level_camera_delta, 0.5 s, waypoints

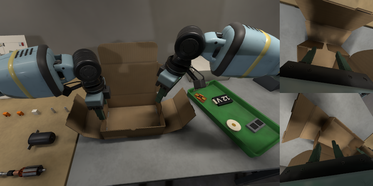R 81 345 316, -22 98 -1, -59 -14 -80, 36. L -148 404 300, 0 100 2, -9 -2 100, 64. Base. Head -5 46. Camera 496, 0 72 69, 100 0 0

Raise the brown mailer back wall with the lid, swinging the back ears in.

R635511513480588499485 L500512497499500500502 B500500500
